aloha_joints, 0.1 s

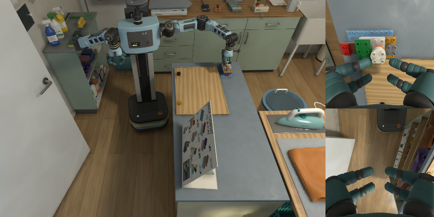R joints 109 47 -78 105 111 -111 -27, 415 -178 1145, 0 0 -100, 0 100 0, 19, tips 19 -18 109, 19 17 109, -19 17 109, -19 -17 109. L joints 62 100 -65 75 -84 90 -33, 323 653 968, -2 -2 -100, 98 -17 -1, 32, tips 19 24 109, 19 -24 109, -19 -23 109, -19 23 109. Torso joints 684. Base. Camera 1659 -49 2037, -66 9 -75, 16 99 -3
[1.082, 1.740, -1.129, 1.315, -1.470, 1.575, -0.583, 0.28, 0.019, 0.024, 0.109, 0.019, -0.024, 0.109, -0.019, -0.023, 0.109, -0.019, 0.023, 0.109, 1.910, 0.822, -1.360, 1.831, 1.935, -1.940, -0.467, 0.17, 0.019, -0.018, 0.109, 0.019, 0.017, 0.109, -0.019, 0.017, 0.109, -0.019, -0.017, 0.109, 0.684, 0.000, 0.000, 0.000]

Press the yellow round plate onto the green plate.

[1.097, 1.729, -1.083, 1.438, -1.476, 1.615, -0.683, 0.29, 0.019, 0.025, 0.109, 0.019, -0.024, 0.110, -0.019, -0.024, 0.109, -0.019, 0.024, 0.109, 1.909, 0.822, -1.361, 1.830, 1.934, -1.940, -0.469, 0.17, 0.019, -0.018, 0.109, 0.019, 0.017, 0.109, -0.019, 0.017, 0.109, -0.019, -0.018, 0.109, 0.684, 0.000, 0.000, 0.000]
